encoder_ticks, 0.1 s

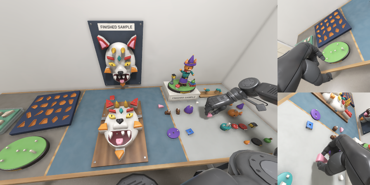R joints 65 103 -83 86 137 -72 -99, 264 -551 64, 0 0 -100, 37 93 0, 8, tips 15 30 124, 15 62 125, 7 44 66, -10 41 59, -21 41 53. L joints 86 118 -65 136 93 -67 23, 272 417 225, 0 0 -100, -100 0 0, 24, tips 15 -20 124, 15 -74 125, 6 -44 74, -10 -40 66, -21 -39 59. Torso joints 292. Base. Camera 88 -31 549, 69 -26 -68, -35 -94 1
2788,3220,1100,3029,3602,1227,921,8,15,30,124,15,62,125,7,44,66,-10,41,59,-21,41,53,3028,3386,1313,3600,3107,1286,2304,24,15,-20,124,15,-74,125,6,-44,74,-10,-40,66,-21,-39,59,292,0,0,2048

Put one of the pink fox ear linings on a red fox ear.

2800,3222,1175,3109,3564,1202,1020,0,15,36,123,16,56,123,7,44,66,-11,42,58,-21,41,53,3028,3385,1313,3599,3107,1286,2305,24,15,-19,124,16,-74,125,6,-44,75,-10,-40,65,-21,-39,59,292,0,0,2048
